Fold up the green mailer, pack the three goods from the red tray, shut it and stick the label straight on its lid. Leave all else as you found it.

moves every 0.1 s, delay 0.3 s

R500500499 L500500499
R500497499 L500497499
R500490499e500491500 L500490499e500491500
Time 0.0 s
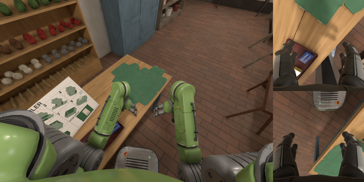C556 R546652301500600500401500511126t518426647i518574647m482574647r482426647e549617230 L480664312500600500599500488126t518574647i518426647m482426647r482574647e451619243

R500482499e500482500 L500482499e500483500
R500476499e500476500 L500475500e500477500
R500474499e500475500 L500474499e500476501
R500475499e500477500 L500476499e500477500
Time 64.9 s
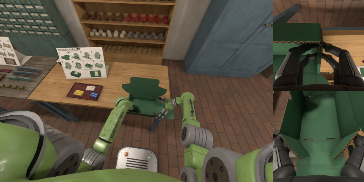C556 R542695333432573508513501599126t519409636i518591635m482591636r482409636e560618261 L481694337505591542401499515003t519511643i518491642m482492642r482511643e450637239

R518491489t500508504i500489506m500488506r500510505
R516491489t500503502i500496502m500497502r500503502
R515492488t500503503i500497503m500499502r500503503
R510494491i500499502m500500502r500501502
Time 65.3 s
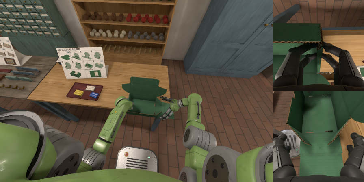C556 R551692330430571512517500599126t519411637i518590636m482589637r482410636e563618259 L481693337505591542401499515003t519511643i518491642m482492642r482511643e450636239

Rt500500501i500499501m500500501r500501501
Rt500511505i500484507m500483507r500517507
Rt500502501i500499501m500499501r500502501
Ri500502499m500500501
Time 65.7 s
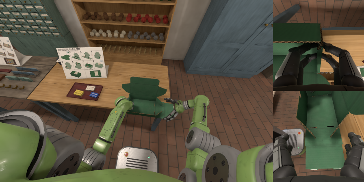C556 R557689326430571512517500599126t519415640i518585640m482585640r482414639e564616257 L481693337505591542401499515003t519511643i518491642m482492642r482511643e450636239

R501495499504496498500i500501500m500501500r500499500
R502488498509490496500t500504502i500486507m500486506r500514507
R502483497512487496500t500503502i500498501m500495502r500501501
R502482497512487496500t500507504i500497502m500498501r500502502 Li500521489r500471481
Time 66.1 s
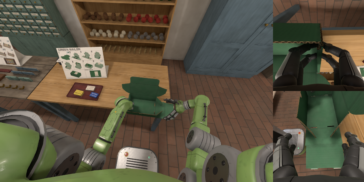C556 R557689326430571512517500599126t519419642i518580643m482580643r482420643e564616257 L481693337505591542401499515003t519511643i518491642m482492642r482511643e450636239

R500484498512487495500t500504503i500498500m500499500r500502500
R497486500512487495500t500505502i500497501m500497500
R491488502512487495500t500504501i500495501m500494500r500504501
R486490503511487495500t500506500i500495500m500495500r500505500
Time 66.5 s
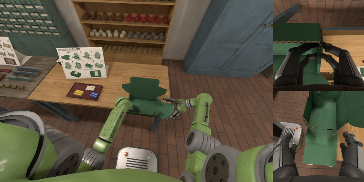C556 R558682325433573512500484599126t519422644i518575646m482573646r482424645e563615254 L481693337505591542401499515003t519511643i518491642m482492642r482511643e450636239

R484491504511487496500t500505500i500495500m500495500r500505500
R483491505512488496500t500505500i500495500m500495500r500505500
R483491505512488495500t500509500i500496500m500495500r500505500
R484491505511488495500t500509500i500495500m500496500r500506500
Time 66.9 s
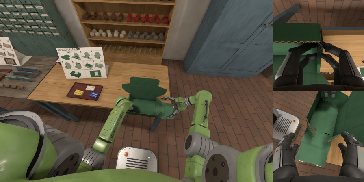C556 R555677326436576512479468592125t519429647i518569647m482568647r482430647e560614252 L481693337505591542401499515003t519510643i518491642m482492642r482511643e450636240

R483492505511487495500t500509500i500496500m500496500
R482492505512487496500t500507500i500495500m500495500r500505500
R481494505512488496500t500506500i500491500r500504500
R480496504511488495500t500506500i500495500m500495500r500505500
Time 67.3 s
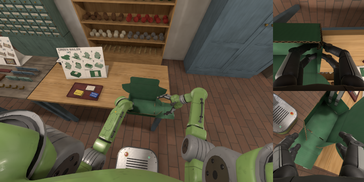C556 R548674329440579514460455580108t519439647i518563647m482562647r482438647e557615250 L481693337505591542401499515003t519510643i518491642m482492642r482511643e450636240

R478497505511488495500t500506500i500492500m500491500r500509500
R477499505511488495500t500505500m500495500r500510500
R477499505511488495500t500505500i500490500m500492500r500511500
R478499504512487495500t500505500i500495500r500505500
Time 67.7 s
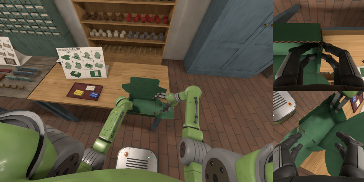C556 R540671331443580516442446562092t519448647i518555647m482556647r482443647e554616247 L481693337505591542401499515003t519510643i518491642m482492642r482511643e450636240

R478499504512488495500t500505500i500496500m500490500r500505500
R477499505511488495500t500506500i500495500m500495500r500505500
R477499507511489495500t500506500i500489500m500495500 Li500520490r500470481
R476500509511490496500i500495500m500494500r500506500
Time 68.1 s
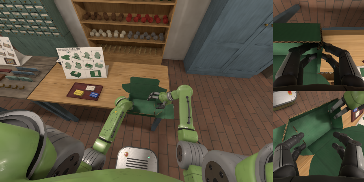C556 R530671334446582519428443539077t519454647i518547647m482548647r482454647e552619246 L481693337505591542401499515003t519510643i518491642m482492642r482511643e450636239

R476502511509492496500t500504500i500495500m500490500r500505500
R476503514508494496500t500506500i500494500m500494500r500506500
R476503515509495497500t500510500i500489500m500495500r500509500
R475503515509495497500t500506500i500494500m500494500r500506500
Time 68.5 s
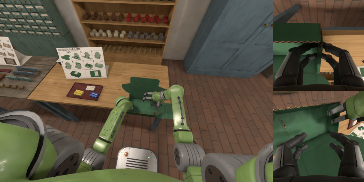C556 R520671337448582524419444517062t519461647i518539647m482541647r482459647e550621245 L481693337505591542401499515003t519510643i518491642m482492642r482511643e450636240

R475503514508495497500t500505500i500494500m500494500r500509500
R476503513507496498500t500505500i500493500m500494500
R476503509505498499500t500505500i500494500m500495500r500506500
R476502505t500506500i500494500m500494500r500506500
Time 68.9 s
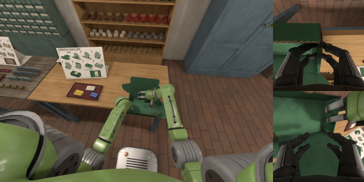C556 R510673344450582530415447503045t519470647i518531647m482533647r482468647e548623248 L481693337505591542401499515003t519510643i518491642m482492643r482511643e450636239

R476501502501500500500t500505500i500494500m500490500r500505500
R476502501t500505500i500494500m500494500r500505500
R476506501t500505500i500494500m500494500r500505500
R476509502t500505500i500494500m500494500r500505500
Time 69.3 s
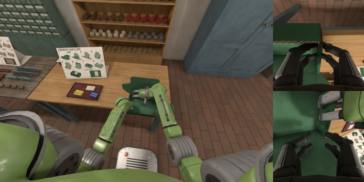C556 R499674348451581533414449496033t519476647i518524647m482526647r482475647e545624252 L481693337505591542401499515003t519510643i518491642m482492643r482511643e450636239

R483508501t500505500i500494500r500506500
R492502500t500505500i500494500m500494500r500506500
Rt500505500i500494500m500494500r500506500
Rt500505500i500494500m500494500r500506500
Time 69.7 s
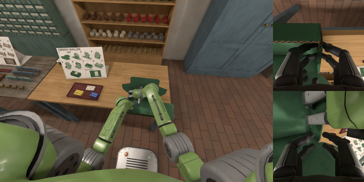C556 R488677349451581533414450496019t519483647i518517647m482518647r482481647e542625255 L481693337505591542401499515003t519510643i518491642m482492643r482511643e450636239

Rt500505500i500494500m500494500r500506500
Rt500505500i500494500m500494500r500506500
R501500499t500505500r500506500 Lr500470480
Rt500505498i500491496m500491496r500508496
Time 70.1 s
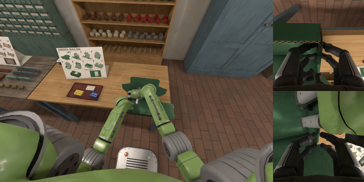C556 R486678350451581533414449496007t519488647i518511647m482512647r482487647e541625255 L481693337505591542401499515003t519510643i518491642m482492643r482511643e450636239

R501499499t500514493i500479489m500479489r500520489
Rt500507497i500489495m500489495r500510495
Rt500504498i500493497m500493497r500506498
Rt500503499i500494498m500494498r500505498
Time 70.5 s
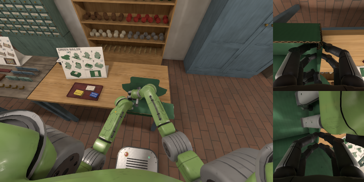C556 R487678349451581533414449496000t519494647i518506647m482506647r482494647e541625255 L481693337505591542401499515003t519510643i518491642m482492643r482511643e450636239

R500501499t500503498i500494497m500495497
R499504499
R499507499i500495497r500505497
R500508499r500505498
R502508499
R503511497t500503499m500495498
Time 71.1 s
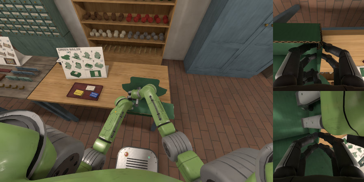C556 R487679349451581533414449496000t519493646i518505647m482506647r482494647e541625255 L481693337505591542401499515003t519510643i518491642m482492643r482511643e450636239

R504513496r500505498
R504516496t500502499r500504498
R504518495
R505521495t500508496i500482493m500486493r500514493 Lt500485492m500526484r500469479
